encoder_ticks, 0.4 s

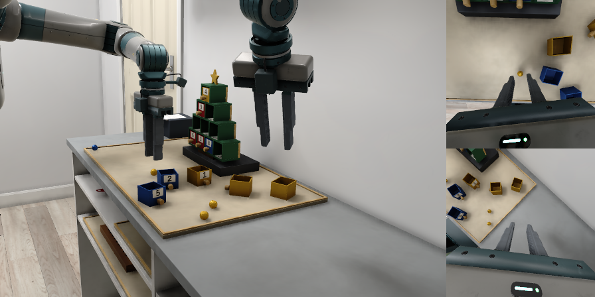R joints -28 138 -8 113 -32 20 -39, 562 -439 207, 31 22 -93, 58 -82 0, 34. L joints 83 18 -98 113 -101 84 106, 484 1 73, 0 0 -100, 17 -99 0, 34. Torso joints 696. Base. Camera 85 -1043 395, 49 83 -26, 86 -50 3
1726,3621,1956,3337,1689,2278,1603,34,2990,2247,938,3333,904,3004,3257,34,696,0,0,2048

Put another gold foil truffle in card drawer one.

1726,3621,1956,3337,1689,2278,1603,34,2945,2248,912,3310,850,2975,3245,34,696,0,0,2048
